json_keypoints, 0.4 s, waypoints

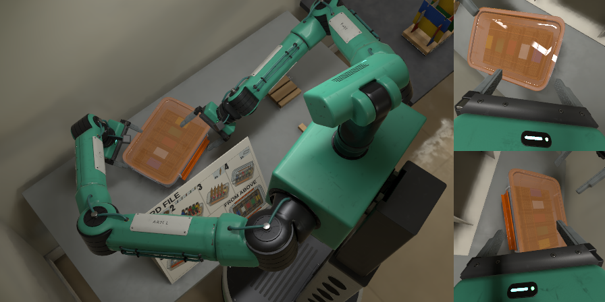R 493 -14 144, 41 57 -71, 83 10 55, 110. L 629 152 153, -29 -39 -88, -23 91 -33, 110. Base. Camera -10 584 1749, 22 -35 -91, -80 -60 3
{"right": {"points": [444.7, -82.3, 229.4, 439.6, -20.2, 107.9, 547.3, -7.4, 179.5]}, "left": {"points": [663.0, 198.7, 258.0, 613.4, 211.2, 131.5, 643.8, 92.7, 174.4]}, "base": [0.0, 0.0, 0.000]}

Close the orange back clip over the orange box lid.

{"right": {"points": [444.6, -82.3, 229.3, 439.5, -20.3, 107.9, 547.2, -7.5, 179.5]}, "left": {"points": [669.9, 189.3, 253.2, 599.2, 191.8, 136.6, 665.2, 84.2, 166.4]}, "base": [0.0, 0.1, 0.000]}
